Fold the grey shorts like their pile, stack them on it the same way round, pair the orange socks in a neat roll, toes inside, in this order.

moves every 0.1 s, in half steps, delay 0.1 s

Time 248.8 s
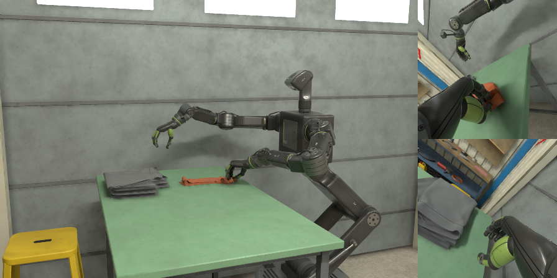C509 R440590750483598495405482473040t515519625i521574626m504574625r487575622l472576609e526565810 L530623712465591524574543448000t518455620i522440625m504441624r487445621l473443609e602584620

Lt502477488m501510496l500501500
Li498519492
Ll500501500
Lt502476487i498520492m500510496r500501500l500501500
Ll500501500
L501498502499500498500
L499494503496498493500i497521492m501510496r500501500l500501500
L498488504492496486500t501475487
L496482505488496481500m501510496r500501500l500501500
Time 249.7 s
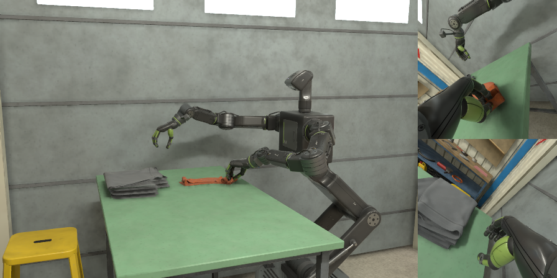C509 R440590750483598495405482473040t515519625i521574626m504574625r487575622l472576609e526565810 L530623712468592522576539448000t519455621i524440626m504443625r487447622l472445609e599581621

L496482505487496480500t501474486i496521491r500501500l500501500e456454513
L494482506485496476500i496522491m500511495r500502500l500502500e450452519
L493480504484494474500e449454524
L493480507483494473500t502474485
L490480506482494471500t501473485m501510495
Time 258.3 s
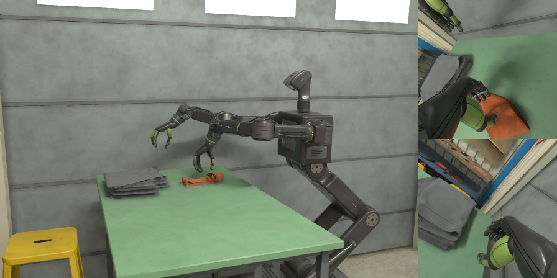C509 R437590750483598495405482473040t515519625i521574626m504574625r487575622l472576609e523565810 L497614724520598494594479471039t515480624i521426625m504426625r488425622l472424609e556557657

L529498506 B513501500
L531496509 B514501500
L531498509e504490495 B514500500
L529498508 B514500500
L525498506 B512501500
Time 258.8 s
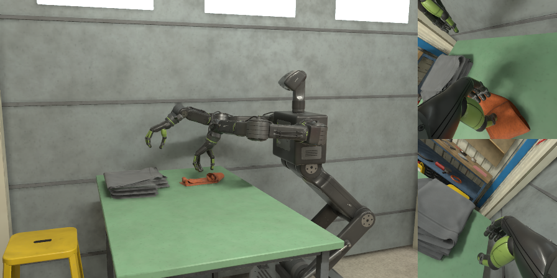C509 R430590748483598495405482473040t515519625i521574626m504574625r487575622l472576609e516565808 L498614724520598494594479472039t515480624i521426625m504426625r488425622l472424609e550555653

L522496505 B510501500
L518496503 B508500500
L514496503 B505500500
hold
L504498500
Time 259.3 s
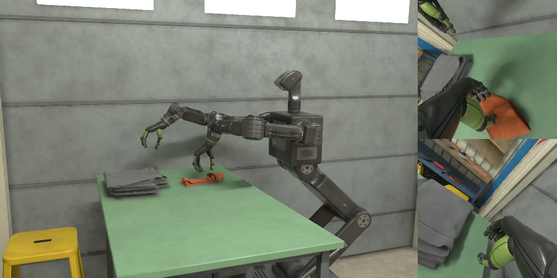C509 R425590747483598495405482473040t515519625i521574626m504574625r487575622l472576609e512565807 L497614724520598494594479472039t515480624i521426625m504426625r488425622l472424609e547555652

hold
hold
hold
R502498499 L506496499500500504500t500503500i500498500m500497500r500498500l500497500
L513492499504500510500t500505500i500495500m500495500r500495500l500495500
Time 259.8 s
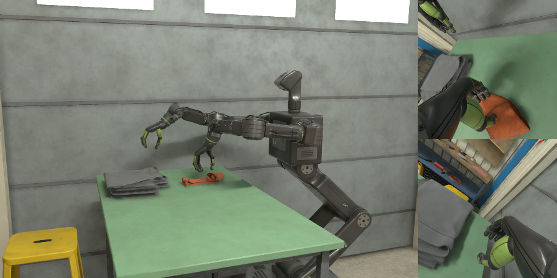C509 R426590747483598495405482473040t515519625i521574626m504574625r487575622l472576609e512565807 L498614724520598494594479472039t515480624i521426625m504426625r488425622l472424609e547555651

L517492497505500511500i500496500r500496500
L517492497504500510500t500505500i500495500m500496500r500495500l500496500
L517492497504500510500i500497500
L517494497504500510500t500505500i500496500m500496500r500496500l500496500
L517496497502500511500i500497500r500497500
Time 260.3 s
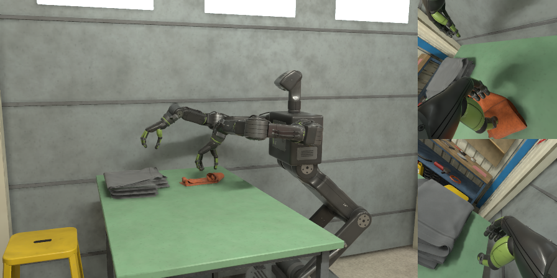C509 R426590747483598495405482473040t515519625i521574626m504574625r487575622l472576609e512565807 L501612724510599497595489471052t515487624i521419625m504420625r488419622l472417609e550554646

L518500496502500511500t500505500i500495500m500495500r500495500l501496500
L518500496505500511500l501497500
L520500497505502511500t500505500i500496500m500495500r500496500l500496499
L518500496504500510500t500503500i500497500r500497500
L518502496504500510500t500504500i500496500m500496500r500496500l500496499
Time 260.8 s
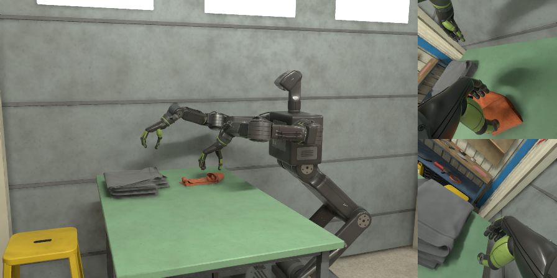C509 R426590747483598495405482473040t515519625i521574626m504574625r487575622l472576609e512565807 L505612723500600500595500470066t515494624i521413625m504413625r487412622l472411609e553556642

L516508495502500508500l500498500
L515512498502500508500t500504500i500496500m500496500r500496500l500497499
L515516498502500508500e505510492
L512516497502500508500t500501500i500499500m500499500r500499500l500498499
L511522498503500512500
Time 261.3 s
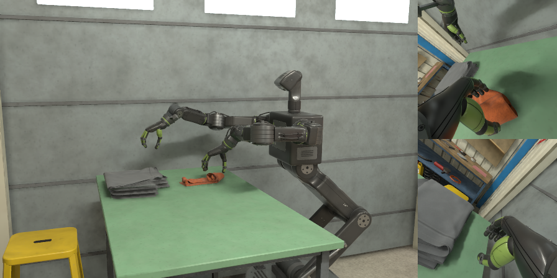C509 R426590747483598495405482473040t515519625i521574626m504574625r487575622l472576609e512565807 L509616722492600503595509471075t515498624i521408625m504408625r487407622l472407608e555559639

L509530499505500516500t500499500r500503500l500501500
L506526499505500516500t500494500i500503500m500502500
L503518498503500512500t500495500i500505500m500505500r500504500l500501500
L504508500502500508500t500498500i500501500m500501500r500503500l499500500
L504502500t501490500i500506500m500503500r500506500l499502500
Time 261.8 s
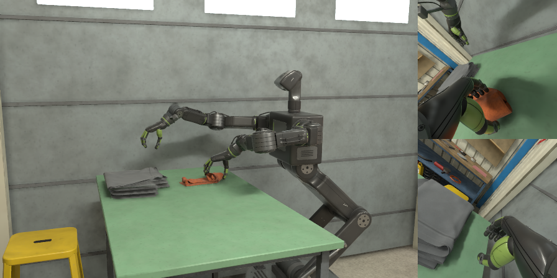C509 R426590747483598495405482473040t515519625i521574626m504574625r487575622l472576609e512565807 L509622722480598506593521471067t515494624i521412625m504411625r487411622l474413610e556567637

L503500501501500502500t501476498i500513500m501507500l499501499
L503498501t502464493i500520499m501511499r500504500l499501499
L504498500500500504500t502468491i500520497m500514498r500507500l499504498
L505498497t502482494m500512498r500510500l500509499
Lt500499500i500503499m500505499r500507500l500507498
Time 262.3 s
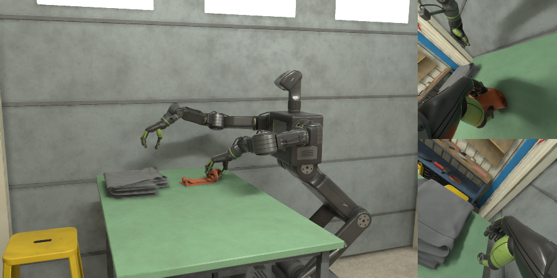C509 R426590747483598495405482473040t515519625i521574626m504574625r487575622l472576609e512565807 L510622722477597507593524471014t517457618i521433624m504425624r487420622l473421611e557568636

L506498499501500502500t499515505i500496501m500499501r500502500l500499499
L506500499502500503500t498523506i500492502m500496502
L504500500i500495501m500500501r500501500l500499500
L504498500500500504500m500501501
L504498500500500504500t500501500i500502500m500503500r500503500l500503500
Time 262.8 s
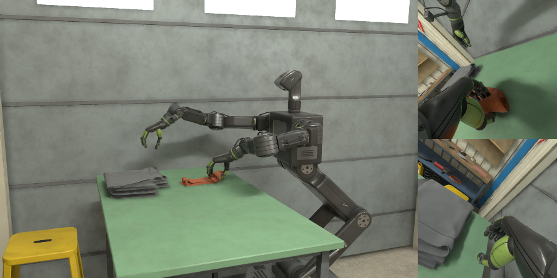C509 R426590747483598495405482473040t515519625i521574626m504574625r487575622l472576609e512565807 L511622722475597508592526472038t515479624i521427625m504426625r488425622l473423609e557569635

L506498499502500503500t501493499m500499500r500506500l500505500
Lt501487498i500504499m500500499
L504498500499500503500t501481496i500508498m500503499
L504498500500500504500t502479494i499511498m500506499l500502500
Lt501487496i499508499r500502500l500502500
